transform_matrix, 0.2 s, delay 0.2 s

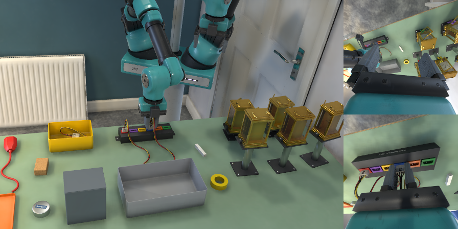R 708 58 59, 2 0 -100, -47 88 -1, 20. L 540 217 333, 0 0 -100, 0 100 0, 94. Camera 1830 286 895, -82 -11 -57, -20 97 10
right matrix: -0.885 -0.465 0.021 0.708 -0.466 0.885 -0.001 0.058 -0.018 -0.010 -1.000 0.059; gripper: 0.020
left matrix: -1.000 0.000 0.000 0.540 0.000 1.000 0.000 0.217 0.000 0.000 -1.000 0.333; gripper: 0.094

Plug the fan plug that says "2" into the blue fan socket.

right matrix: -0.885 -0.466 0.018 0.706 -0.466 0.885 0.001 0.058 -0.016 -0.008 -1.000 0.041; gripper: 0.000
